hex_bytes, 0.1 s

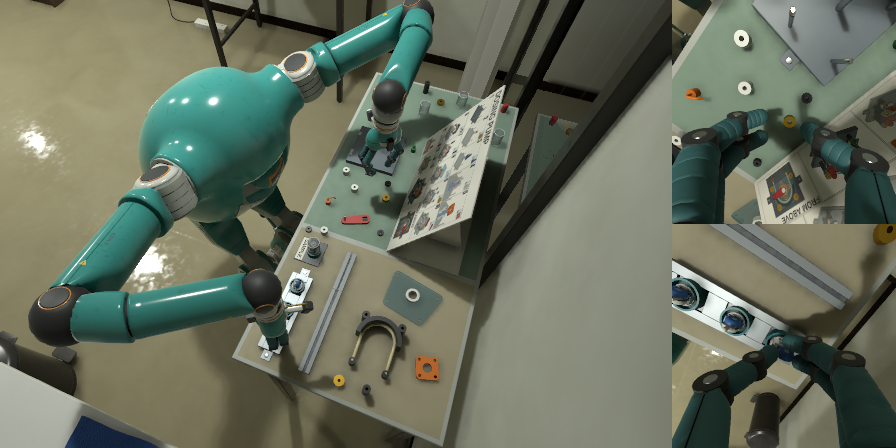R -130 882 252, 0 100 0, 21 0 -98, 7, tips 0 -14 145, 12 7 146, -12 15 147. L 114 853 686, 0 100 0, 94 0 35, 30, tips 0 24 145, 12 -23 147, -12 -23 147. Base. Camera 965, 0 86 51, 100 0 0

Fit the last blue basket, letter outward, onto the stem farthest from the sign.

7F57FF8348047F88CAF68800800800800800800800800800800800800800800800C35800800800800800800800800800800800800
